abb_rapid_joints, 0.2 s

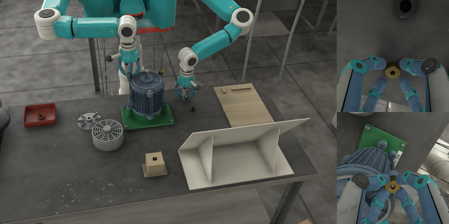R joints 84 31 -70 97 87 -92 -78, 424 -49 219, 0 0 -100, -94 34 0, 16, tips 0 -15 123, 15 0 123, 0 14 122, -15 0 123. L joints 57 51 -82 111 -116 73 52, 369 210 21, 0 0 -100, 92 -39 0, 31, tips 0 22 123, 22 0 123, 0 -23 123, -22 0 123. Torso joints 467. Base. Camera 1606 -150 1118, -71 16 -69, 19 98 4
T_ROB_R: MoveAbsJ [83.5,30.9,-70.1,96.7,87.4,-91.7,-78.4], vmax, fine, tool0;
T_ROB_R: g_MoveTo 16.0;
T_ROB_R: Set_thumb [0.0,-15.0,122.6];
T_ROB_R: Set_index [14.5,0.0,123.2];
T_ROB_R: Set_middle [0.0,14.4,122.4];
T_ROB_R: Set_ring [-14.8,0.0,122.6];
T_ROB_L: MoveAbsJ [57.1,50.8,-82.1,110.8,-115.8,72.5,52.4], vmax, fine, tool0;
T_ROB_L: g_MoveTo 31.2;
T_ROB_L: Set_thumb [0.0,21.9,122.9];
T_ROB_L: Set_index [22.1,0.0,123.5];
T_ROB_L: Set_middle [0.0,-22.7,123.4];
T_ROB_L: Set_ring [-22.4,0.0,123.2];
Set_torso [466.9];
Set_base [0.0,0.0,0.0];

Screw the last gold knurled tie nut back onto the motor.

T_ROB_R: MoveAbsJ [83.4,30.8,-69.8,96.7,87.2,-92.0,-69.3], vmax, fine, tool0;
T_ROB_R: g_MoveTo 1.3;
T_ROB_R: Set_thumb [0.0,1.9,112.9];
T_ROB_R: Set_index [-10.9,0.0,106.7];
T_ROB_R: Set_middle [0.0,-8.9,107.8];
T_ROB_R: Set_ring [10.2,0.0,107.0];
T_ROB_L: MoveAbsJ [56.8,50.5,-82.2,110.5,-116.3,72.2,52.4], vmax, fine, tool0;
T_ROB_L: g_MoveTo 31.0;
T_ROB_L: Set_index [21.9,0.0,123.5];
T_ROB_L: Set_middle [0.0,-23.2,123.6];
T_ROB_L: Set_ring [-22.6,0.0,123.2];
